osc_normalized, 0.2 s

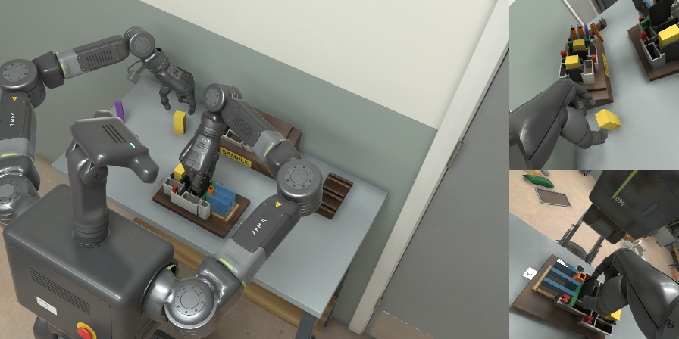R 404 -19 102, 0 -1 -100, -100 1 0, 22, tips 14 20 124, 14 70 125, 7 45 62, -10 43 56, -22 41 51. L 586 181 94, 0 0 -100, -29 96 0, 32, tips 14 -14 124, 15 -79 126, 6 -43 74, -10 -40 66, -21 -39 60. Base. Camera -345 -509 1277, 57 27 -78, 50 -86 7

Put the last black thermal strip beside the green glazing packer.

[-0.005, -0.004, -0.078, 0.000, 0.000, 0.000, 0.86, 0.000, 0.000, 0.000, 0.000, 0.000, 0.000, 0.000, 0.000, 0.000, 0.000, 0.000, 0.000, 0.000, 0.000, 0.000, 0.000, -0.003, 0.000, 0.000, 0.000, 0.000, 0.32, 0.000, 0.000, 0.000, 0.000, 0.000, 0.000, 0.000, 0.000, 0.000, 0.000, 0.000, 0.000, 0.000, 0.000, 0.000, 0.000, 0.000, 0.000]
